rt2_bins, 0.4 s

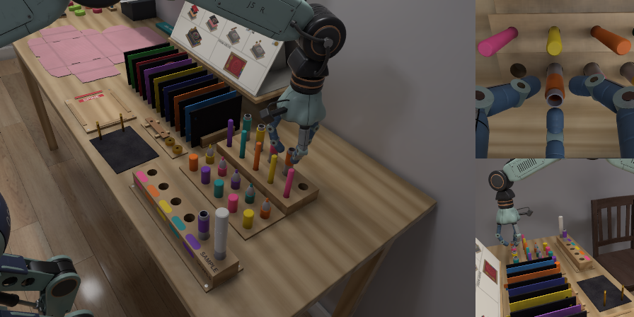R 594 -237 91, -1 0 -100, 45 89 0, 32, tips 0 -24 147, 21 12 146, -20 12 146. Base. Camera 149 -650 559, 45 62 -64, 83 -55 6

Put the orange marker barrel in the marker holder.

0 128 128 120 128 128 128 226 128 133 128 124 126 128 132 125 128 128 128 128
